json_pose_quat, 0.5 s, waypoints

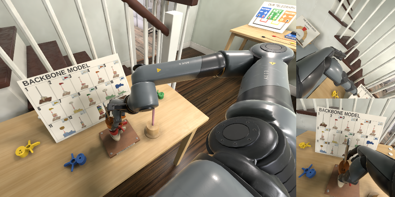R 439 -103 901, 2 47 -88, 98 -17 -7, 27, tips 17 16 124, 26 75 125, 6 45 63, -14 43 56. L 433 419 1259, 62 -73 -28, -74 -67 10, 96, tips 17 13 122, 29 -106 123, 6 -107 125, -18 -107 121. Base. Head -36 45. Camera 116 -48 1329, 57 -41 -71, -59 -81 0
{"right": {"position": [0.439, -0.103, 0.901], "rotation": [0.181, -0.746, -0.619, -0.163], "gripper": 0.027, "thumb": [0.017, 0.016, 0.124], "index": [0.026, 0.075, 0.125], "middle": [0.006, 0.045, 0.063], "ring": [-0.014, 0.043, 0.056]}, "left": {"position": [0.433, 0.419, 1.259], "rotation": [0.279, 0.742, -0.297, 0.532], "gripper": 0.096, "thumb": [0.017, 0.013, 0.122], "index": [0.029, -0.106, 0.123], "middle": [0.006, -0.107, 0.125], "ring": [-0.018, -0.107, 0.121]}, "base": [0.000, 0.000, 0.000], "head": [-0.629, 0.791]}

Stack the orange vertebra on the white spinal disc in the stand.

{"right": {"position": [0.438, -0.103, 0.888], "rotation": [0.182, -0.744, -0.622, -0.162], "gripper": 0.013, "thumb": [0.019, 0.031, 0.122], "index": [0.025, 0.058, 0.122], "middle": [0.006, 0.044, 0.064], "ring": [-0.013, 0.043, 0.056]}, "left": {"position": [0.433, 0.418, 1.259], "rotation": [0.279, 0.742, -0.298, 0.532]}, "base": [0.001, 0.000, -0.001], "head": [-0.631, 0.776]}
